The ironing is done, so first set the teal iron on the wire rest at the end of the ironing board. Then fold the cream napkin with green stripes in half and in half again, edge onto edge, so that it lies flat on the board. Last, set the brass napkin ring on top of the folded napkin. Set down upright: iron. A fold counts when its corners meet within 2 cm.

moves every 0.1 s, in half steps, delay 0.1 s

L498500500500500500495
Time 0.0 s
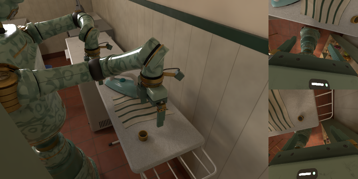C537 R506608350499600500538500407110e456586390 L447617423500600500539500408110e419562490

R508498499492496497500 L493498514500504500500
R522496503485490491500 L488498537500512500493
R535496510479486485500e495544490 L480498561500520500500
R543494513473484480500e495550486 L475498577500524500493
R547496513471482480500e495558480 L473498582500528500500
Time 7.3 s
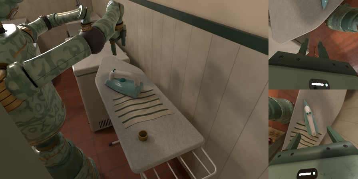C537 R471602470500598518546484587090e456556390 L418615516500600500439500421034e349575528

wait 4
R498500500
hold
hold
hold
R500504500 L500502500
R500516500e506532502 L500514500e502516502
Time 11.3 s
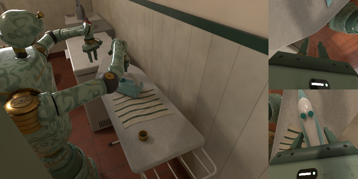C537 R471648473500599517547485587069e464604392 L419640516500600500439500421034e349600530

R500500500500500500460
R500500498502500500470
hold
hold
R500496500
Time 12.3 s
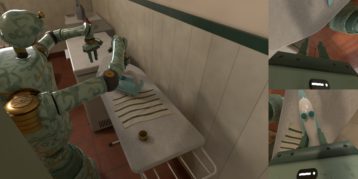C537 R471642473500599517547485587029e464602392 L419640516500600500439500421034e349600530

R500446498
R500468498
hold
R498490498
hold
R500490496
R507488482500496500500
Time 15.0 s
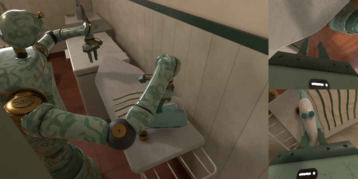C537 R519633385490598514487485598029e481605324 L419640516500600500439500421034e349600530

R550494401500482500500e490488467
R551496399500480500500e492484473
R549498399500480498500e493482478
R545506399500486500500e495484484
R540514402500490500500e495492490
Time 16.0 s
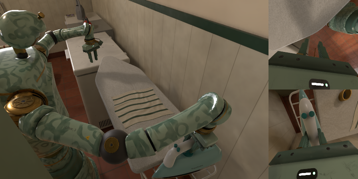C537 R541643337487599511462485591029e478605314 L419640516500600500439500421034e349600530

R496530500e498516504
R496522502e498510502
R498512502e500504504
Re500500504
R496500502500500500537
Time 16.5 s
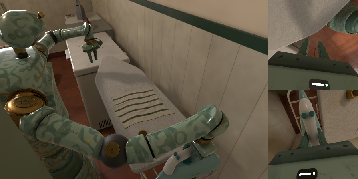C537 R541653336487598512462484591029e477609314 L419640516500600500439500421034e349600530

hold
R498498500500500500500
hold
hold
hold
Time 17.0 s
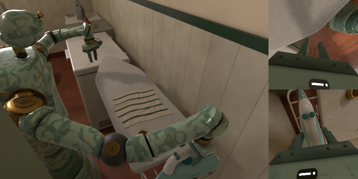C537 R541653336486598511462484591066e478609315 L419640516500600500439500421034e349600530

hold
R500480498
R502460498500500502500
R504434502498500504500
R503418508496502506497
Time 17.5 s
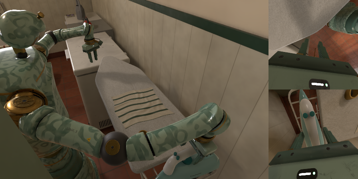C537 R541649336486598511462484591066e478607316 L419640516500600500439500421034e349600530

R496428526492508503500
R485452543486516499500 L500500498500502500500
R474478560480524497500 L509506483500504500500
R465492572478530497500 L518510467500508500500
R461500580478532497500 L527516456500510500500
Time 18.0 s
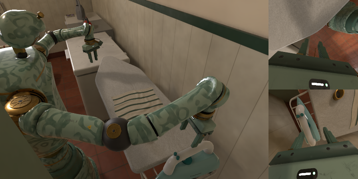C537 R539634345486599503473494596066e480598320 L419640515500600500438500421034e350600531

R459500580478532495489 L531518450500512500500
R455504575478532495500 L532518446500514498500
R451508569478532495496 L532518446500514498500
R448512561482532495500 L532518444500514500500
R446514555488534495500 L532518446500514500500
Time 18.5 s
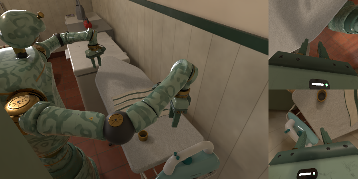C537 R528635365490598485502515599048e481595324 L427645502500600500430500429034e362605531

R447516547496536496500 L532518446500514500500
R445518543502538494495 L532518446498512500500
R444522536506540494500 L532518446498512498500
R440526534506540494500 L532520446500514498500
R440528532506540494500 L532518446500514498500
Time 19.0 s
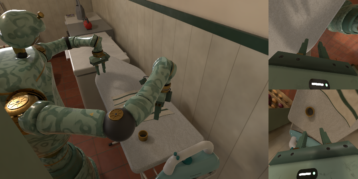C537 R514640377490598485534517592043e481593323 L436651488500600500422500438034e377610528

R436530530506538494495 L532518446500514500500
R436530528504538494500 L532518446500514500500
R436530528504538494500 L532520446500514500500e554526471
R438530528504540494500 L532520446500514498500e550528469
R438532526504540494496 L532520446500514498500e548526467
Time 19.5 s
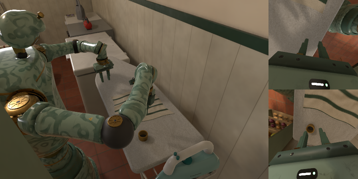C537 R498648385493600493565510575038e480596319 L444656473499600500414500448034e392615521

R444530524505538492500 L530520446500514498500e544524465
R449532521505536492500 L528520446500514496500
R451540517507536492500 L526522446500514494500
R453548513505534490500 L524524445500514494500
R463544508505530490500 L521520453502514496500
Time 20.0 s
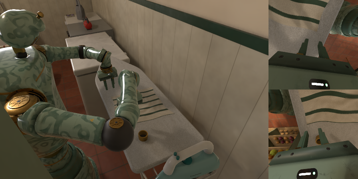C537 R484658392499600499587502549034e480598319 L452662459502600501408502460034e404621512

R472534506505524492500 L516514465502510496500
R484518503502514496500 L507508480500506498500
R494506502 L501502492
hold
hold
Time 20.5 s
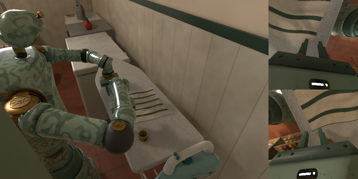C537 R477665393504600501594495533034e480602320 L455665451504600501406504467034e409624506

hold
hold
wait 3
R500506498 L500506498
R500522496500498500500 L500520496500498500500
R500534496 L502534494
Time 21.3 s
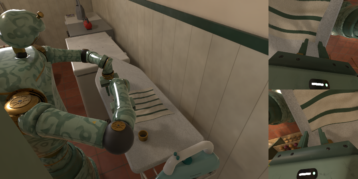C537 R478666393504600501594496533034e480602320 L455666451504600501406504467034e409625506

R498538498 L502538496
R498530498 L500530498
R498518500 L498518500
R500506500 L498508500
R498504500 L500504500
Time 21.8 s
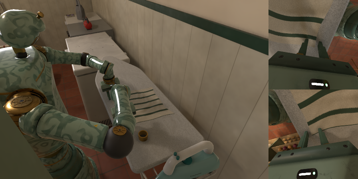C537 R478674393504600501594496534034e479607320 L456674450504600501406504466034e407630504

R500504500 L500504500
R504506500 L504504502
R508506503500500500493 L506504502500500498494
R510504503 L510504505
R514504505500500498493 L512504505500500500493
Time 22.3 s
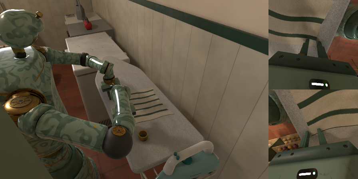C537 R478674393504600501594496534028e479608320 L456674450504600501406504466028e407631504

R514504505 L514504505
R512504505500500500493 L512504505500500498493
R512504505 L512504505
R510504503500500500493 L510504505500500498493
R508504503500500498493 L508504503500500500493
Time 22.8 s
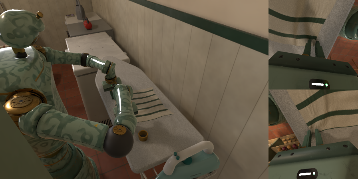C537 R481674394504600501594496534005e480608321 L459674452504600501406504466005e408630503

R504504500500500498495 L502504502500500500495
L502506502
hold
hold
R502506500 L502504502
R504506500
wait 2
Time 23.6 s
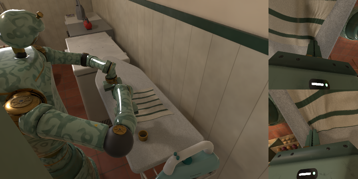C537 R481674394504600502594495534002e480608321 L459674452504600501406504466002e408630503

hold
R510490503 L510490505502500500500
R520472505 L518474507502500498500
R529452510 L527454510502500496500
R537438514502500498500 L537440514502500494500
R553432519502500494500 L553430519503500492500
